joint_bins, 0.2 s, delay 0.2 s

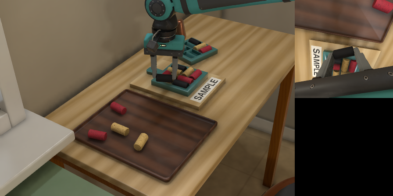R joints 11 -3 110 1 73 74, 604 -99 97, 1 1 -100, 100 8 1, 48. Camera 350 905 729, 24 -79 -57, -96 -27 -4

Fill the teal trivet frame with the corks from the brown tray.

147 133 124 127 126 138 100
